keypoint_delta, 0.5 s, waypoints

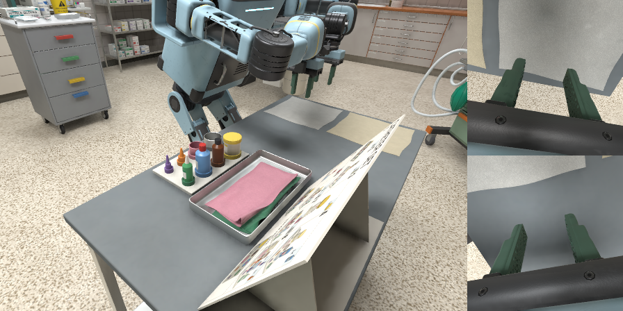R 249 335 952, -1 100 -2, 78 -1 -62, 46. L 372 335 1104, 0 100 0, -78 0 63, 46. Base. Camera 472, 1 54 84, 100 -3 0

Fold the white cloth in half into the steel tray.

R500500500 L500500499500500501500500501 B500522500
